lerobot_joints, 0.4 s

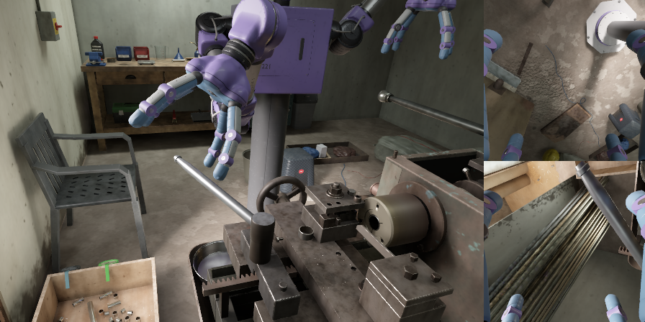R joints 47 -6 91 16 -148 -5, 699 -368 380, 28 -57 -77, 78 61 -17, 195, tips 0 -110 179, 110 0 179, 0 110 179, -110 0 179. L joints 24 138 127 -70 103 -98, 329 363 527, 0 0 -100, 0 -100 0, 195, tips 0 110 179, 110 0 179, 0 -110 179, -110 0 179. Camera 1248 -357 602, -89 17 -43, 17 98 4
{"right_j1.pos": 47.4, "right_j2.pos": -6.3, "right_j3.pos": 91.0, "right_j4.pos": 15.5, "right_j5.pos": -148.3, "right_j6.pos": -4.9, "right_grip.pos": 100, "right_thumb_x.pos": 0.0, "right_thumb_y.pos": -109.7, "right_thumb_z.pos": 178.9, "right_index_x.pos": 109.5, "right_index_y.pos": 0.0, "right_index_z.pos": 178.9, "right_middle_x.pos": 0.0, "right_middle_y.pos": 109.6, "right_middle_z.pos": 178.9, "right_ring_x.pos": -109.5, "right_ring_y.pos": 0.0, "right_ring_z.pos": 178.9, "left_j1.pos": 24.2, "left_j2.pos": 137.7, "left_j3.pos": 127.5, "left_j4.pos": -70.0, "left_j5.pos": 102.7, "left_j6.pos": -97.8, "left_grip.pos": 100, "left_thumb_x.pos": 0.0, "left_thumb_y.pos": 109.8, "left_thumb_z.pos": 178.8, "left_index_x.pos": 109.9, "left_index_y.pos": 0.0, "left_index_z.pos": 178.8, "left_middle_x.pos": 0.0, "left_middle_y.pos": -109.9, "left_middle_z.pos": 178.8, "left_ring_x.pos": -109.9, "left_ring_y.pos": 0.0, "left_ring_z.pos": 178.8}

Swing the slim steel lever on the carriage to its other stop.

{"right_j1.pos": 46.7, "right_j2.pos": -2.1, "right_j3.pos": 89.6, "right_j4.pos": 17.3, "right_j5.pos": -142.4, "right_j6.pos": -9.4, "right_grip.pos": 100, "right_thumb_x.pos": 0.0, "right_thumb_y.pos": -109.6, "right_thumb_z.pos": 178.9, "right_index_x.pos": 109.3, "right_index_y.pos": 0.0, "right_index_z.pos": 179.0, "right_middle_x.pos": 0.0, "right_middle_y.pos": 109.3, "right_middle_z.pos": 179.0, "right_ring_x.pos": -109.3, "right_ring_y.pos": 0.0, "right_ring_z.pos": 179.0, "left_j1.pos": 24.1, "left_j2.pos": 137.9, "left_j3.pos": 127.4, "left_j4.pos": -69.8, "left_j5.pos": 102.6, "left_j6.pos": -97.8, "left_grip.pos": 100, "left_thumb_x.pos": 0.0, "left_thumb_y.pos": 109.8, "left_thumb_z.pos": 178.8, "left_index_x.pos": 109.9, "left_index_y.pos": 0.0, "left_index_z.pos": 178.8, "left_middle_x.pos": 0.0, "left_middle_y.pos": -109.9, "left_middle_z.pos": 178.8, "left_ring_x.pos": -109.9, "left_ring_y.pos": 0.0, "left_ring_z.pos": 178.8}
